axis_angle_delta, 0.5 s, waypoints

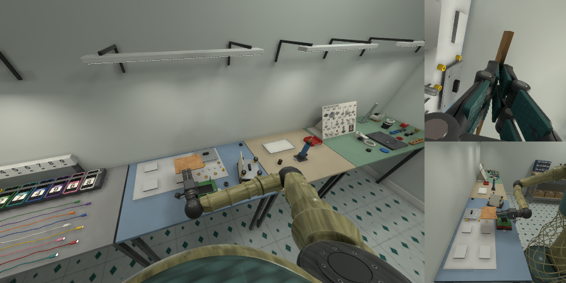R 675 -54 163, 100 -3 -9, 9 -1 100, 4. Base. Camera 131 -28 830, 73 -25 -64, -32 -95 0

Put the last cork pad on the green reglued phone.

position: -14.5 -4.9 -2.9; rotation: -0.12 -0.99 0.12 2.7; gripper: 0.0
base: 0.0 0.0 0.0
